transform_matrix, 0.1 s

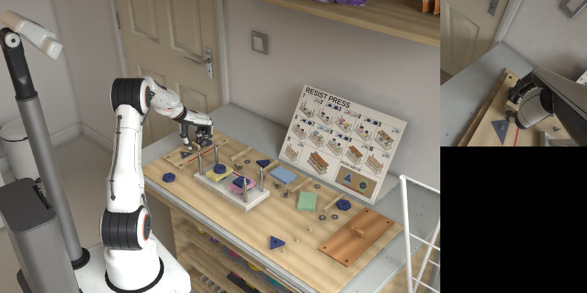R 572 468 40, 0 0 -100, 99 13 0, 28, tips 21 42 177, 34 91 178, 9 91 178, -14 57 94, -31 55 84. Base. Camera -289 -1033 1185, 45 69 -56, 82 -58 -5
matrix: -0.133 0.991 -0.005 0.572 0.991 0.133 0.001 0.468 0.002 -0.004 -1.000 0.040; gripper: 0.028; thumb: 0.021 0.042 0.177; index: 0.034 0.091 0.178; middle: 0.009 0.091 0.178; ring: -0.014 0.057 0.094; little: -0.031 0.055 0.084
base: 0.000 0.000 0.000

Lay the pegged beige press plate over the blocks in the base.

matrix: -0.133 0.991 -0.004 0.572 0.991 0.133 0.001 0.468 0.002 -0.004 -1.000 0.040; gripper: 0.026; thumb: 0.021 0.045 0.177; index: 0.034 0.088 0.178; middle: 0.009 0.088 0.178; little: -0.030 0.055 0.084
